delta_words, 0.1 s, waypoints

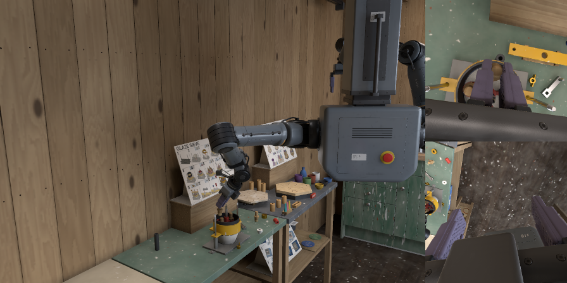R 621 81 1708, 0 100 0, 99 0 -15, 94. L 23 591 1577, -46 82 34, 59 0 81, 14. Base. Camera 774, 0 18 98, 100 2 0

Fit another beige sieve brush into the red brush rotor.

R right 0 L down 26 away 1 tipaway 0 close 14 B500500500
